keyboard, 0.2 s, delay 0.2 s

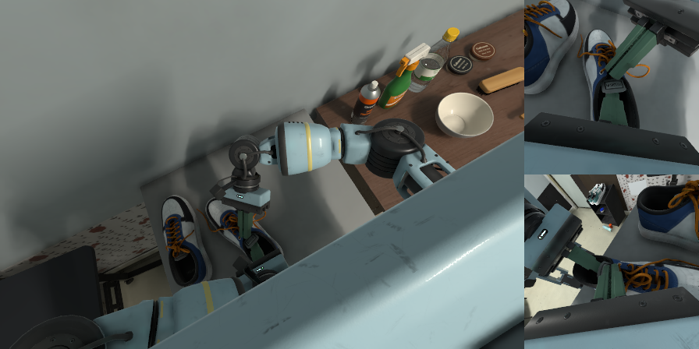R -115 633 72, -10 60 -79, -91 27 32, 2. L -91 654 36, -30 73 61, 88 -2 47, 0. Base. Camera 744, -11 94 33, 99 11 0

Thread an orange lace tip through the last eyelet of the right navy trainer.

R> r1 k2 e1 x2 L> d1 f3 s2
